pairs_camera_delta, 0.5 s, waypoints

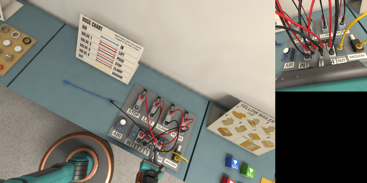R 87 336 784, 19 -46 87, 90 43 3, 14. Base. Camera 961, 17 -30 -94

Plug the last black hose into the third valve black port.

position x=+1 y=-7 z=+25 rotation rx=+0.0 ry=+0.2 rz=+0.1 grip=-13 | base forward=+0 left=+0 turn_left=+0.0
